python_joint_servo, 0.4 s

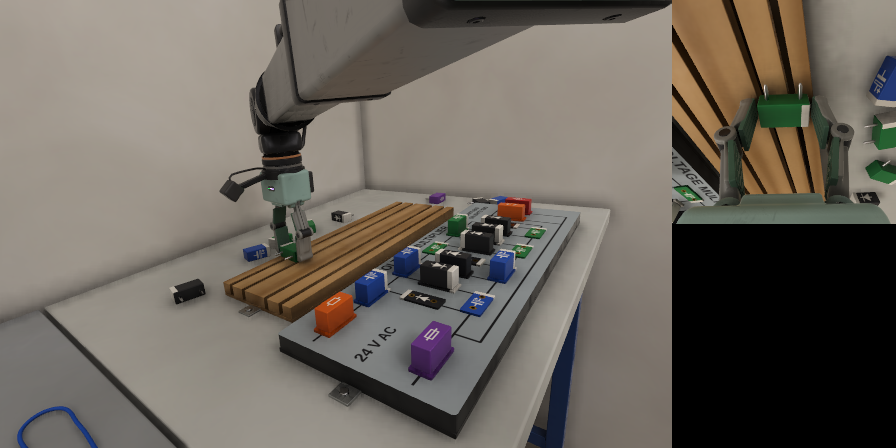R joints 31 83 171 171 0 -83 -111, 730 -414 34, 0 0 -100, 98 -17 0, 54. Torso joints 702. Base. Camera 279 -12 256, 63 -72 -30, -77 -63 -9
arm.servo_j([0.548, 1.441, 0.171, 0.171, 0.003, -1.442, -1.944])
arm.gripper.move(0.054)
torso.move(0.702)
base.move(0.000, 0.000, 0.000)

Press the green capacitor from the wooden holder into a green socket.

arm.servo_j([0.648, 1.440, 0.192, 0.192, 0.330, -1.630, -2.024])
arm.gripper.move(0.057)
